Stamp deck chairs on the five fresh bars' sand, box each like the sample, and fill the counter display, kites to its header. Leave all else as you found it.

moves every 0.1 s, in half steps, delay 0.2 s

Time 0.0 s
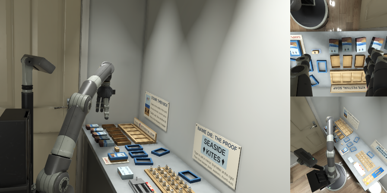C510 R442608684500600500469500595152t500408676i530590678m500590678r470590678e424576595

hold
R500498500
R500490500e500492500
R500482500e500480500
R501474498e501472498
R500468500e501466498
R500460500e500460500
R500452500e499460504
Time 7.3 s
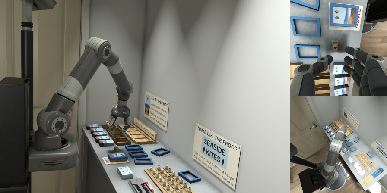C510 R468633655489599495408488464032t500471676i530526679m500526679r470526679e446506582

R505536497500494500500
R501528496500496500500
R501522496500496500500
R501514498
hold
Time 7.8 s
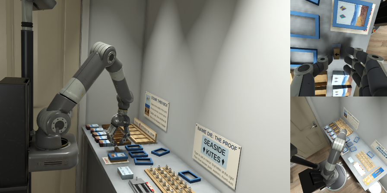C510 R468645654488599495410487458032t500471676i530526679m500526679r470526679e451511587

hold
hold
R500506500
R502514501501502498500
R502520501
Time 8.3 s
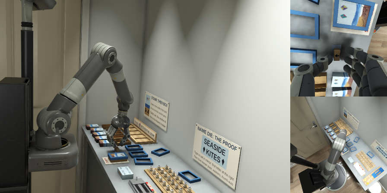C510 R469646654489599495410487457032t500471676i530526679m500526679r470526679e452512588

R500520500
R500518500
R501516498
R499516498
R500516500t500505500i500495500m500495500r500495500
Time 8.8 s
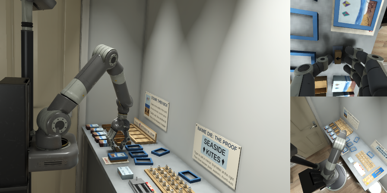C510 R469651654489599495410488458032t500471676i530526679m500526679r470526679e454514590

R500512500i500494500m500494500r500494500
R500506500t500505500i500494500m500494500r500494500
Rt500502500i500499500m500499500r500499500
Rt500505499i500497499m500497499r500497499
Rt500503500
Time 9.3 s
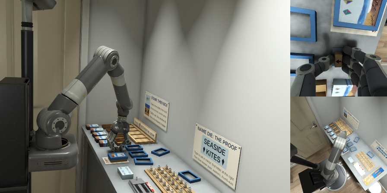C510 R469654654489599495410488458022t500476676i530521679m500521679r470521679e455516591

Rt500504499i500497499m500497499r500497499
Rt500507498i500496499m500495499r500496499
Rt500507497i500496499r500496499
Rt500506498m500495499
Rt500504499
Rt500502499
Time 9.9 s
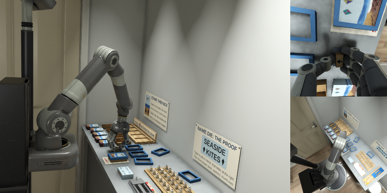C510 R469654654489599495410488458016t500480675i530516677m500520678r470516677e455516591

Rt500501500i500500501m500495499r500500501
R500498500t500500501i500501501m500496499r500501501
R500486500
R497468503i500501500m500497499r500501500
R484446514500502500500t500501499
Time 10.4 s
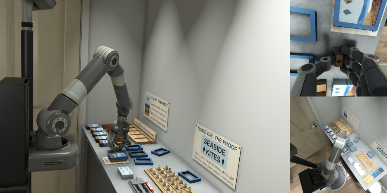C510 R469654654489599495410488458017t500479676i530516678m500519679r470516678e455516591

R466436528500504500500i500501500m500498499r500501500
R438450554500508500500t500500499i500501500r500501500
R416474573500510500500
R413496576499510502500e466514549
R422508566499510502500t500502499e472518549
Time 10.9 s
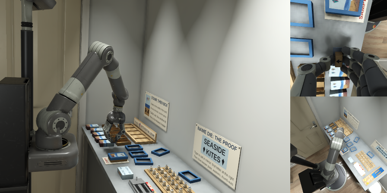C510 R458641663489599496408489462018t500478676i530517678m500519678r470517678e448511590

R444510547500506500500t500503499i500499500r500499500
R470508527502504501500t500504499m500497500
R488504513502502501500m500497499
hold
Rt500502500
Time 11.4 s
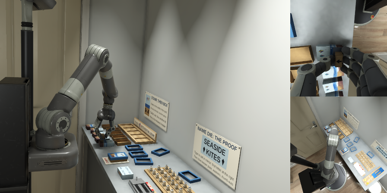C510 R443642677488599496406488468017t500479675i530516678m500519679r470516678e442515600

Rt500501500m500497499
hold
Ri500501500r500501500
R501502498t500501499
R503508497
R505512497m500498500
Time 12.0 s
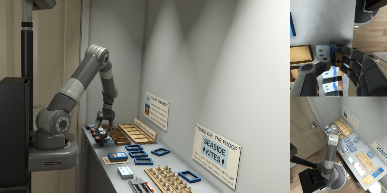C510 R443642677488599496406488468017t500479676i530516678m500519678r470516678e442515601

R502514499t500501500
R500514500t500503500i500499500m500497499r500499500
R500514500m500496499
R500510500t500503499
R500506500t500502499m500497499
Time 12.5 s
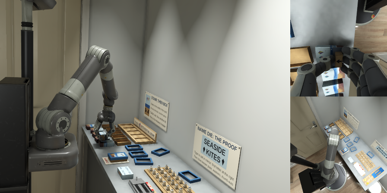C510 R443646677488599496406488468018t500478676i530517678m500519679r470517678e443516602

R500508500
R500514500t500501500
R500518500498498499500i500501500r500501500
R498524499496498499500m500497499
R498530499494500498500m500498499
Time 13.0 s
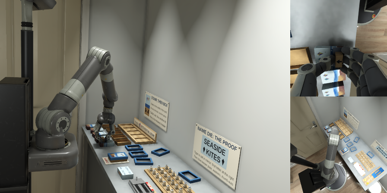C510 R443648677489599496406488468017t500479675i530516678m500519678r470516678e444518603

R498534499494500498500m500497499
R498536499494500500500t500501500i500499500m500496499r500499501
Rt500503500i500497500m500494499r500497501
Rt500504499
Rt500505499m500493498r500496500
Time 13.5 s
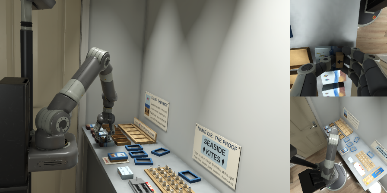C510 R444649677490599494406489468017t500481675i530517677m500520678r470518677e443519605

hold
R499536498498500499500m500494498
R499536496506500502500t500504499
R499538496509500505500
R499538496507500504500
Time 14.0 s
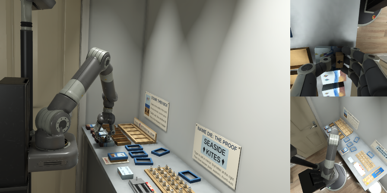C510 R444649677489599496406488468016t500481674i530517677m500520679r470517676e443519604

R497536495506498502500
Rt500505499m500493498
Ri500499501
hold
Ri500499502
R497524497499498502500t500506499r500499500
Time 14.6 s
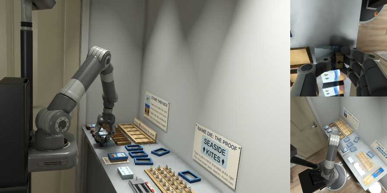C510 R444649677488599500406489468016t500481674i530514675m500520678r470514676e445517602

R496504499494498500500i500498502m500493498
R498488499494500500500
R498474499
R505462491t500503499i500501500m500494498r500501501
R516460477500502500500t500502500m500495499r500502501
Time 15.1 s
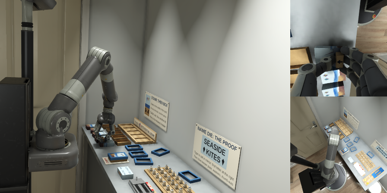C510 R443648677489599496406488468016t500481675i530513677m500520679r470513676e444517602

R533462455500504500500t500501500i500502501
R552468429500508500500t500500501i500503501r500502501
R568474409500510500500m500496499r500502501
R574482402499510502500e499466435
R574486402499510502500t500501499m500497499e497470441
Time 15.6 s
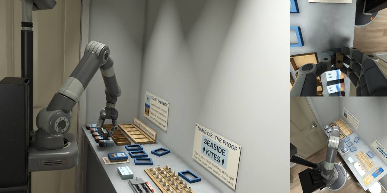C510 R450638667489599497405489471017t500480676i530515677m500520679r470515677e443509592

R572490401498510499500t500500499m500498499e501476442
R575492398498512499500e502480447
R575494398498512499500r500501500
R575496400498510499500
R575498400498510499500
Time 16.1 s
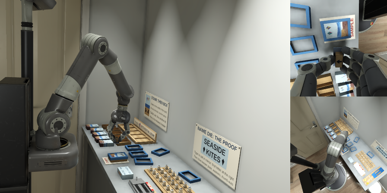C510 R471634639488599499403488481018t500479676i530516677m500520679r470516678e443501574

R575498400498512499500
R575498400500512500500
R575500400500510500500
R575502398498510499500
R576502400498512499500
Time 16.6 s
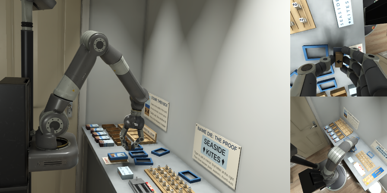C510 R492633611488599500401488492018t500479676i530516677m500520679r470516678e445499562

R576500400498512499500
R569502405498510499500r500501500
R563504413498508499500e533514453
R559504421500508500500e538518436
R564504416500510500500e538522429
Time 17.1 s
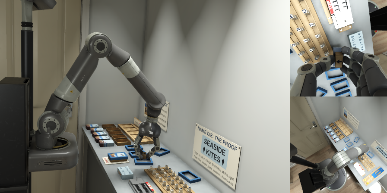C510 R512633584488599501401488502018t500479676i530516677m500520679r470516678e452500553

R568504409499510498500e539528424
R572506403499512498500e541534418
R574506402500512500500e539542415
R568508410500510500500e536546421
R558510422501508498500e529544429
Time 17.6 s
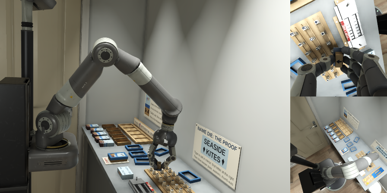C510 R530634559488599501401488512018t500479676i530516677m500520679r470517678e463508533

R540506444499506498500e520534449
R523504467498504499500e512522470
R512502487t500502499e506510487
hold
R500500500
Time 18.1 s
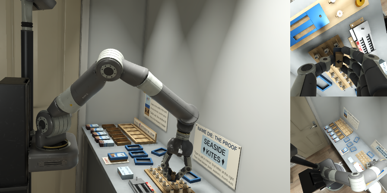C510 R544636540488599502403488518018t500479676i530516677m500520679r470517678e470518516

hold
Rt500503499m500497499r500499500
B500500503
B500500509
B500500517
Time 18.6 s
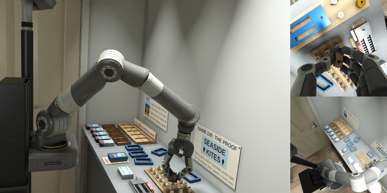C510 R544636540488599502402488519017t500479675i530516677m500520679r470517678e470518516

B500500525
R499500502t500502500 B500500532
B500500539
R499500502t500501500 B500500546
Rr500501500 B500500552
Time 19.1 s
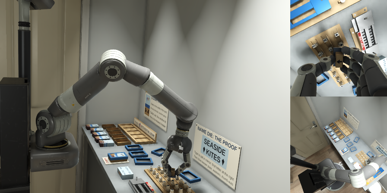C510 R544636553488599501401488510017t500479675i530516677m500520679r470516678e472518521

R499500502 B500500557
B500500562
Rt500501500 B500500567
Rt500500499 B500500572
Rt500500499 B500500575
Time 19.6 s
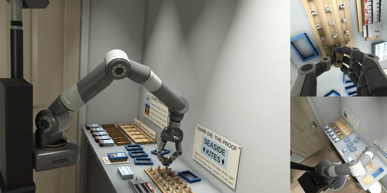C510 R537637586488599498401488488017t500479676i530516677m500520679r470517678e474519538

R499500502 B500500578
Rt500502499 B500500579
Rt500505499i500499500r500499500 B500500581
Rt500506499m500497499r500498500 B500500582
Rm500496499 B500500582
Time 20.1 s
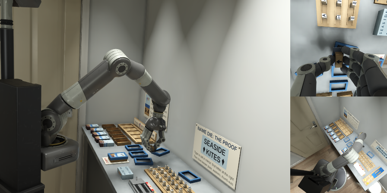C510 R517637627489599495409488460018t500479675i530516677m500519679r470517678e471519562

Rt500503499 B500500581
Rt500502499m500496499r500501500 B500500580
Rt500501500i500501500 B500500578
Rm500497499 B500500574
Rt500501500 B500500571
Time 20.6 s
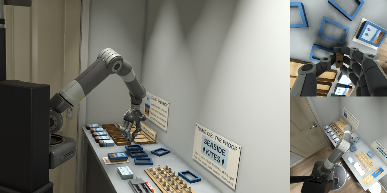C510 R485637661491599492426488434017t500480675i530515677m500520679r470516677e460519585

Rt500500499 B500500567
B500500562
Rt500501500 B500500557
R502498499 B500500552
Rt500503499 B500500545
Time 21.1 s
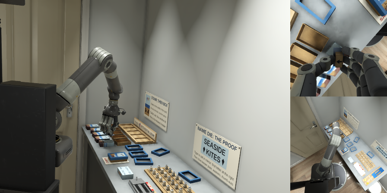C510 R450637681494599490446488417018t500479675i530516677m500520679r470516678e446519601

B500500538
Rt500502499 B500500531
Rt500501500 B500500524
R502500499 B500500517
B500500509
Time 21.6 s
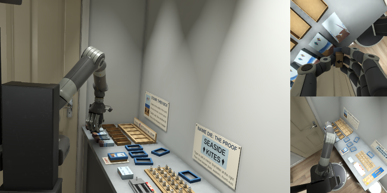C510 R428636688495599489459488410017t500480675i530516677m500520679r470516678e435518609

B502500502
Rt500501500 B511500500
B523500500
B536500500
B546500500
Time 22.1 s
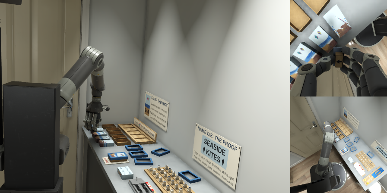C510 R425636691495599489461488409018t500479676i530516677m500520679r470516678e433518612

B554500500
B559500500
Ri500501501 B562500500
Rt500501500 B561500501
B558500501
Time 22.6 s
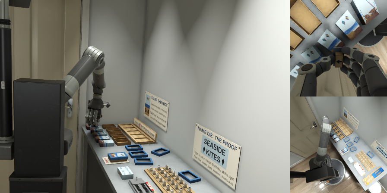C510 R422636720495599489461488409018t500479676i530516677m500520679r470516678e430518638

B552500501
B544500500
B533500500
B521500500
R501498496
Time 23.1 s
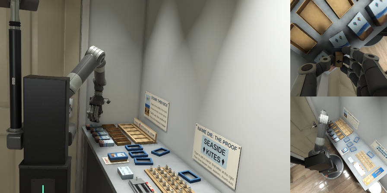C510 R418637748495599489461488409018t500479676i530517678m500520679r470516678e427519668

R501498496502500501500 B501500492
B499500477
B500500461
R504502501 B500500448
B500500438
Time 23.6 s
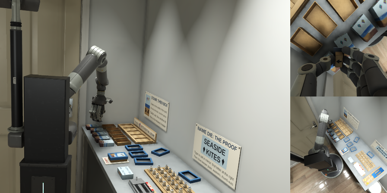C510 R425636750495599489457488410018t500479676i530517678m500520679r470516678e428518672

R502498499 B500500433
B500500432
R500500500 B500500434
B500500441
B500500452
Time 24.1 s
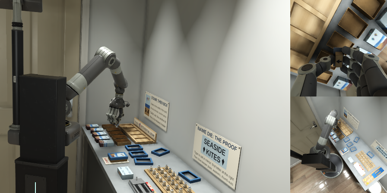C510 R460636736492599491437488423018t500479676i530517678m500520679r470516678e443518660

R498500501 B500500465
B500500480
R498498501
R495498503
hold
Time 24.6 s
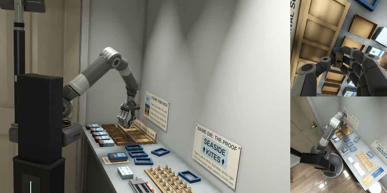C510 R478637724491599492427488433018t500479676i530517678m500520679r470516678e452518650

R500500500
hold
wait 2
R491494502500502500500
R478488504500506500500
R452488510500512500500
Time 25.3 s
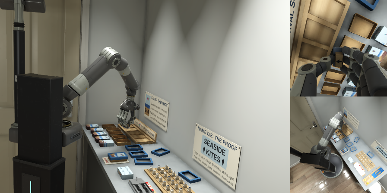C510 R477636725491599492427488433018t500479676i530517678m500520679r470516678e452518650

R427492516500518500500
R406496520500524500500
R390500522500528500500
R386506523500528500500
R386512525499528502500
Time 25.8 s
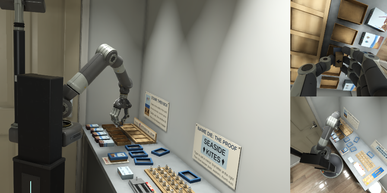C510 R461634728490599494418488444018t500479676i530517678m500520679r470516677e445514652

R387518526499530502500
R392522525500528500500
R404524520500524500500
R422524514499520502500
R449518511501514502500
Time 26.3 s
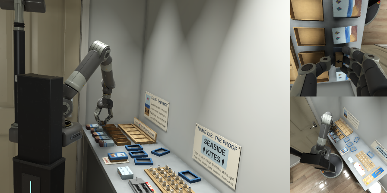C510 R430638735489599496406489468018t500479676i530517678m500520679r470516677e434510659

R471512507501508502500
R485506502
R496502501500502500500
hold
hold
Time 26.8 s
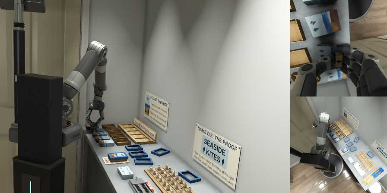C510 R417643738488599497403488480018t500479676i530517678m500520679r470516677e431511664

R504504499502498501500
R506510500
R504514499500498500500
R502514501
R500514500
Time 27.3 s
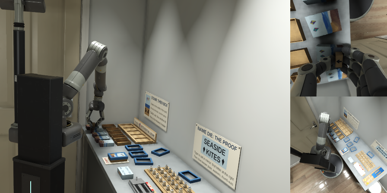C510 R417644738488599498403488479018t500479676i530517678m500520679r470516677e431511664

R500512500
R500510500
R500506500
R498510499
R498516499
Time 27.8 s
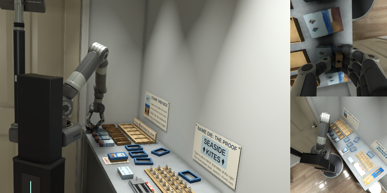C510 R417647738488599498403488479018t500479676i530517678m500520679r470516677e432513666

R500522500498500499500
R500530500496500501500
R498536499494500500500t500499500
R498538499t500500501i500499500
R498538499t500502500i500498500m500495499r500499501
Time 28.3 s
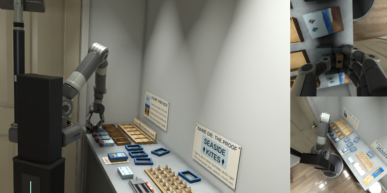C510 R418648738489599497403488479017t500480675i530518678m500520679r470517677e432514668

Rt500505499i500496499m500494498r500498500
R498538499t500507499i500495499m500493498r500497500
Rr500496500
Rt500507499m500492498
Rt500506499m500492498
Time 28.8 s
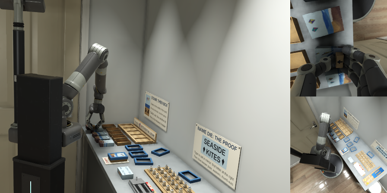C510 R418649739489599496403489479016t500481674i530516677m500520679r470516676e432514669

R497536497501500502500t500505499m500493498
R497536495507500504500t500504499i500500501r500500501
R497538495507498504500r500501501
R497538495507498504500t500503500i500501502r500501501
hold
